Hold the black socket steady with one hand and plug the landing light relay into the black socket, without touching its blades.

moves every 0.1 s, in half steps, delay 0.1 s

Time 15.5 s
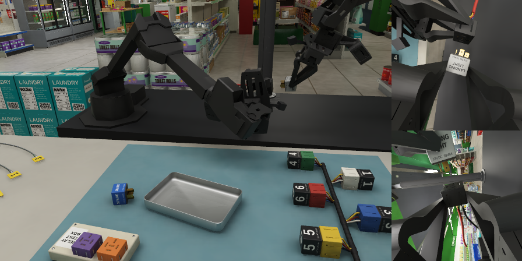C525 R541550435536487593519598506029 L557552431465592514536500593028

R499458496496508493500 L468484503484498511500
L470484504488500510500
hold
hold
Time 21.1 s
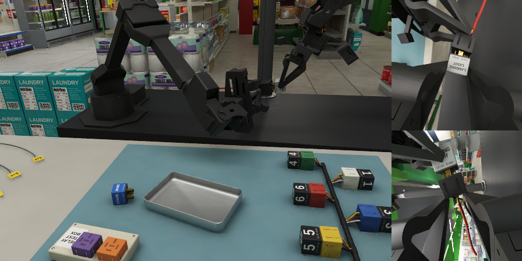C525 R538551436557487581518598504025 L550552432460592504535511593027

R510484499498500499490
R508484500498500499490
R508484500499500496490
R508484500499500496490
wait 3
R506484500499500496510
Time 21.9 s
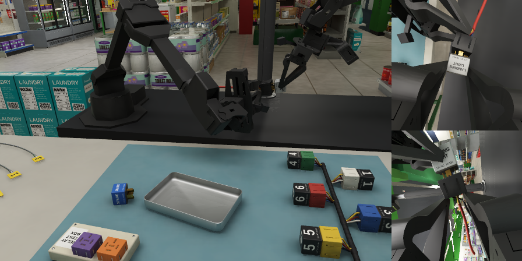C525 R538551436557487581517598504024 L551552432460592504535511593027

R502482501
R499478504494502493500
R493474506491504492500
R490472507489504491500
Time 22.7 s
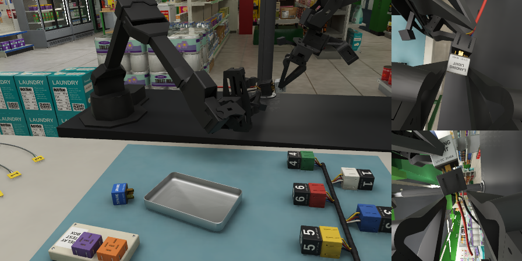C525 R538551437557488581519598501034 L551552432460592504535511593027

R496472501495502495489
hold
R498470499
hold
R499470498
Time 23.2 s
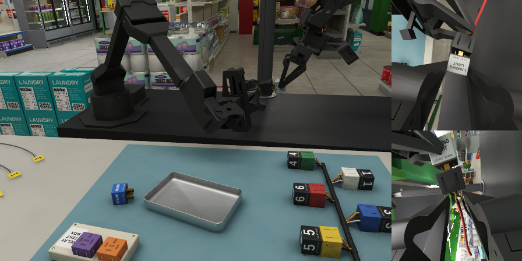C525 R537551437558488581519598501023 L551552432460592504535511593027

R503476497496500495500
R509482495499500496500
R511482495
R513484496
R512484497
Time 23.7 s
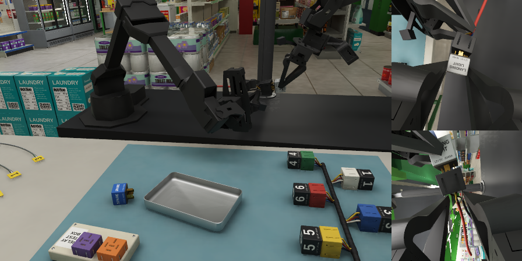C525 R538551437558488581519598501023 L550552432460592504535511593027

hold
hold
R506484498499500496477
hold
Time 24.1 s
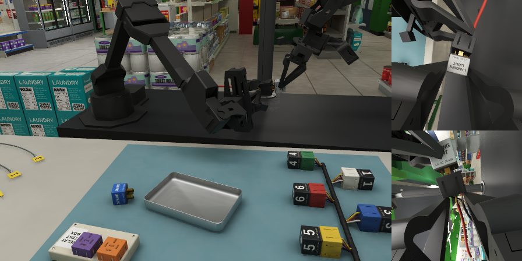C525 R538551437558488581519598501023 L550552432460592504535511593027

hold
hold
hold
hold
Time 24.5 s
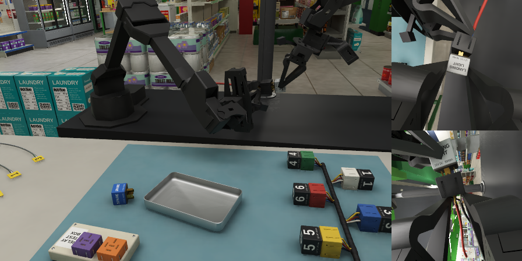C525 R538551437558488581519598501018 L550552432460592504535511593027

hold
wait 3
L491484498500500506512
L493484498
L501480496501500510500
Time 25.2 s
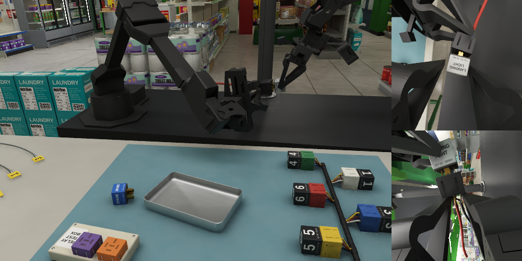C525 R538551437558488581519598501018 L550552432460591504535511593039

L510478493502502516500
L523478492504502522500
L526476489507504525500
L524478491507502523500
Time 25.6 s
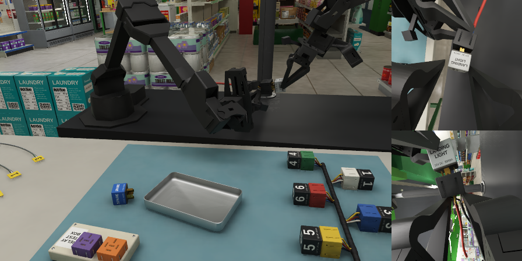C525 R538551437558488581519598501018 L552552431455589506536512593039

L518480491505502519500
hold
hold
hold
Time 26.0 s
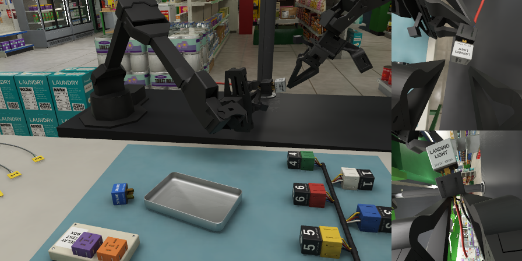C525 R538551437558488581519598501018 L555551430449585509536512592039

hold
L499482498500498506476
hold
hold
hold
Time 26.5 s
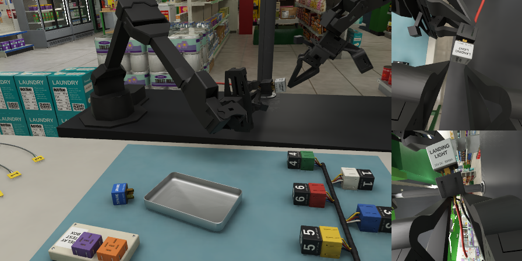C525 R538551437558488581519598501018 L555551430449585509536511593015

hold
L498482501
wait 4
R504484499 L497488503
R502482499 L493494504
L487492506
L481488507
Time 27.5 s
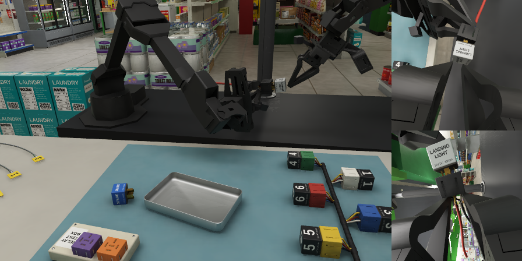C525 R538551437558488581519598501018 L555551430448585509535512593015

R508478500498502494500 L478484517500502506500
R516472499498506492500 L474476526501504510500
R524468497497508490500 L473472537503508512500
R532462497499510488500 L469470552504510513500
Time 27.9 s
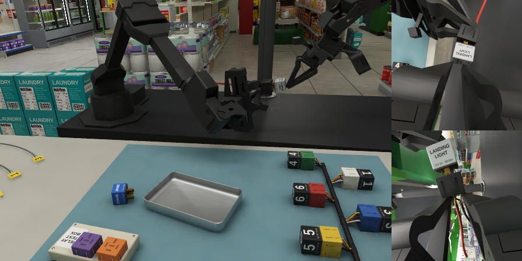C525 R538551437557488581519598501018 L554552430448585508535512593015

R544452494498514486500 L456464581507514519500
R554444493499518482500 L443460608510516522500
R556442490499520482500 L443458608510516522500
R501482498497500497500 L496486499499500504500
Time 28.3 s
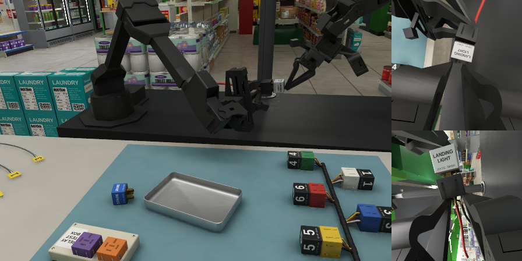C525 R539551437558488581518598502018 L554554431449586509537512592015

hold
R501482496
hold
hold
L500472500503502510500
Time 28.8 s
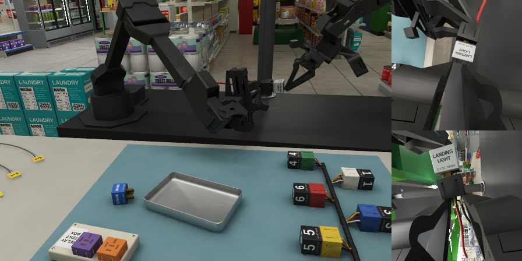C525 R539551437557488581518598502018 L554554431449586509537512592015

L504466499506504513500
L504464501510508514500
L500470500513510515500
R503480495498502494500 L491478505
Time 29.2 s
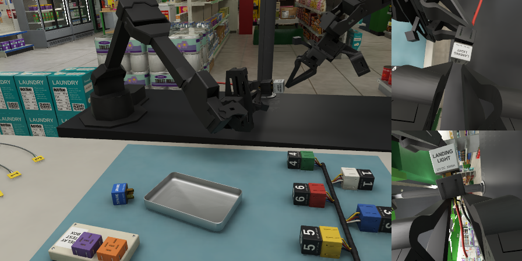C525 R539551437557488581518598502018 L554552431447584513540511591015

R505478495 L486482510507504509500
R505478495498504494500 L484484511
R505480496
L488486510
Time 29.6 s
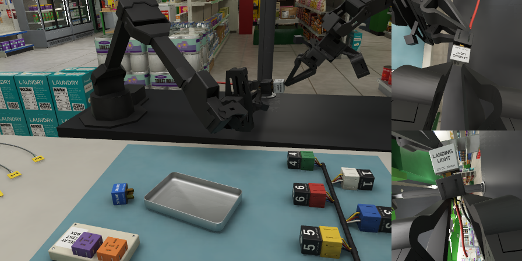C525 R539551437557488581518598502018 L554552432446582517542509590015

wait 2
R505480496 L492490502502500501500
L496496495502500499500
R503480497497502497500 L495498497
L491494498
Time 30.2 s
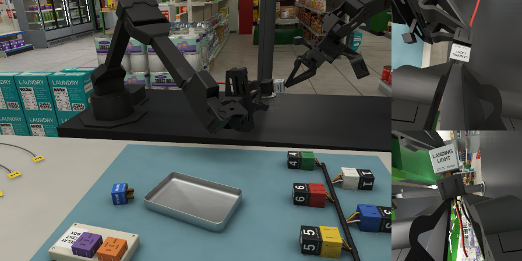C525 R539551437558488581519598501018 L554552432447583518542508590015

R503480497 L487490506501500504500
R505478496498502494500 L484486511500500506500
R511474495498504492500 L481480522501502510500
R516470491498508492500 L477474536501506512500
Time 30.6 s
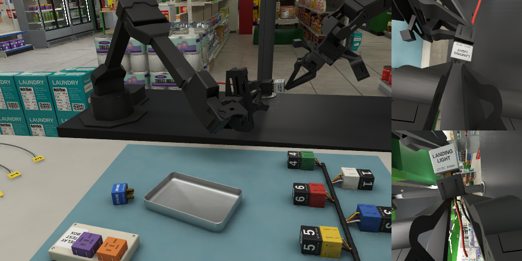C525 R539551437558488581518598502018 L554554431448583518542507591015

R522468490497510490500 L477472550504510513500
R529462485497514488500 L473468568506512515500
R542454480498520486500 L465460597507516519500
R553444473499526484500 L457454627510520522500
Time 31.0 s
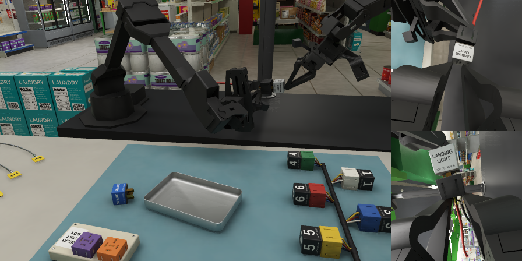C525 R539551437558488581518598502018 L554553431447583517542508590015

R556442472 L457452635
R501482498499500496500 L496486499499500504500
hold
L497486497
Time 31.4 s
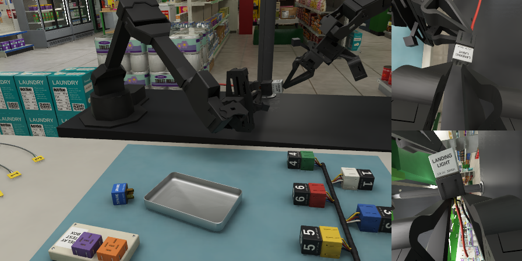C525 R539552438557489581518598500018 L553553432445582517542509590015

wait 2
R508476491498504494500 L489482513502502506500
R514472490498508492500 L482480526502504508500
R520468488497510490500 L478478540505506509500
R527462486499514488500 L472474556505508511500
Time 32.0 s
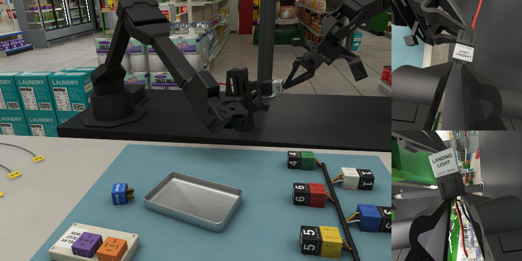C525 R539551437558489581518598501018 L553553432446582517542509590015

R542450480499520484500 L462466588509512516500
R556438476499526482500 L454456617512516520500
R559436473500528479500 L452454624512516521500
R501482498497500497500 L496486499499500504500
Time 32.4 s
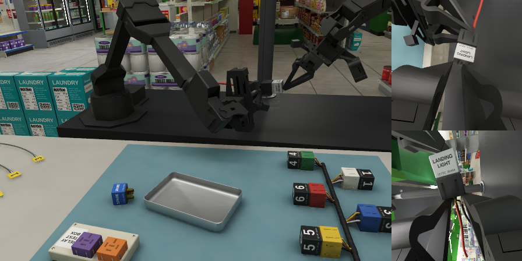C525 R539551438557489581518598501018 L553554431446582517542509590015

R501480498499500496500 L496484499499500504500
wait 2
R501480496
L505480495
L521476488
R495476489491500496500 L543462477499500504527
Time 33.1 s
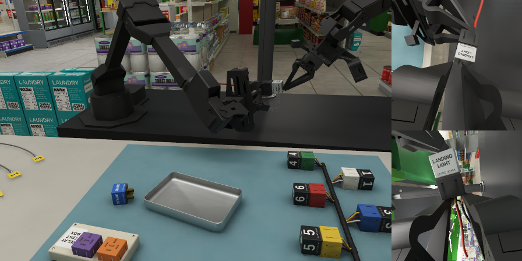C525 R539552438557489581517598501018 L553554431446582517542509590015

R485470475481500497500 L564444469499498504500
R468464455467498501500 L571426465
R455458436455496502500 L565414467499496504500
R443454425447494505500 L553418473
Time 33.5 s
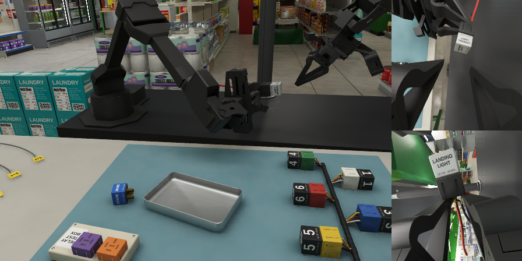C525 R538553436556494582515599496018 L561549427446582516542510590042

R438458422443494506500 L536432479
R437462424441492506500 L519446486
R439464426441492506500 L508460491
R441468425441492506500
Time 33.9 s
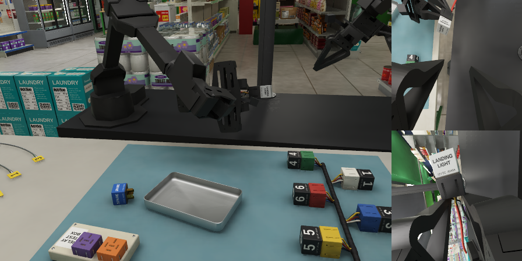C525 R528551425553519583509596472018 L568540424446583516541509591042

R443472425441494506500
R444476427442494508500
R444478427442494508500
R449478429440496509500
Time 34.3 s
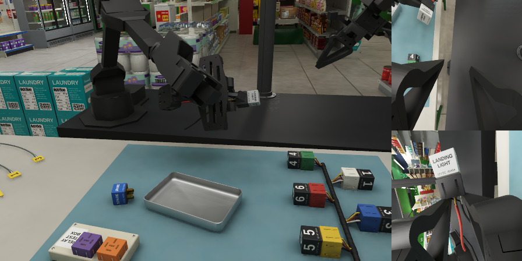C525 R519553413547544576505585447018 L569539423447583516541509591042

R451478431440496509500
R455480436440496509500
R456482442443494510500
R462486446443494510500
